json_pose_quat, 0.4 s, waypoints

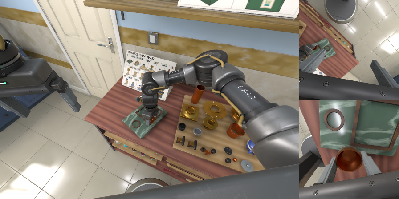R 494 -64 909, 0 0 -100, 86 -50 0, 56. L 325 207 1302, 0 0 -100, 0 100 0, 110. Camera 127 -10 1538, 64 -9 -77, -13 -99 0
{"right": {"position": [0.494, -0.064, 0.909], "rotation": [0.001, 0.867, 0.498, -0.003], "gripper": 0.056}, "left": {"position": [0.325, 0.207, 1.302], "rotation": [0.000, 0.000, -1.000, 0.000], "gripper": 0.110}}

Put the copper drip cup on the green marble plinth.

{"right": {"position": [0.518, 0.017, 0.875], "rotation": [0.001, 0.870, 0.493, 0.003], "gripper": 0.052}, "left": {"position": [0.324, 0.207, 1.302], "rotation": [0.000, 0.003, -1.000, 0.000]}}
